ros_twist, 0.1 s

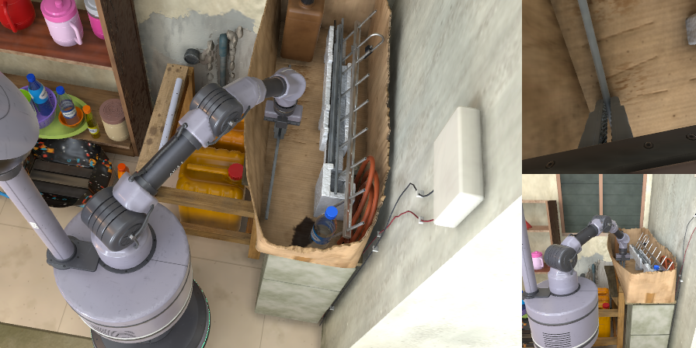R 525 -347 272, 0 0 -100, 1 -100 0, 8. Camera -432 -326 1765, 47 1 -88, 15 -99 7

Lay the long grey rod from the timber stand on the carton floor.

twist: {linear: {x: -0.005, y: 0.000, z: -0.051}, angular: {x: 0.00, y: 0.00, z: 0.00}}
gripper: {position: 0.000}
